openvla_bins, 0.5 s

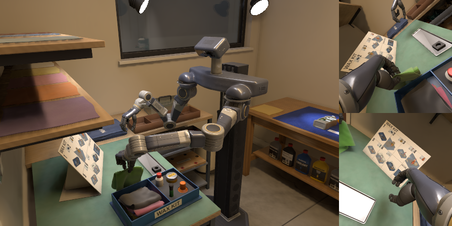R -252 102 1480, -6 99 15, -83 3 -56, 31, tips 15 24 124, 23 69 125, 6 70 126, -10 41 66, -22 39 59. L -189 258 1095, -10 89 45, 53 43 -73, 0, tips 16 -38 123, 24 -54 125, 4 -52 124, -10 -43 56, -22 -42 51. Base. Camera 1576, -3 -94 -35

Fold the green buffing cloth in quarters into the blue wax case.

128 128 128 128 128 128 83 128 128 128 128 128 128 128 128 128 128 128 128 128 128 128 134 134 123 130 127 126 0 128 128 128 128 129 128 128 129 128 128 128 128 128 128 128 128 128 128
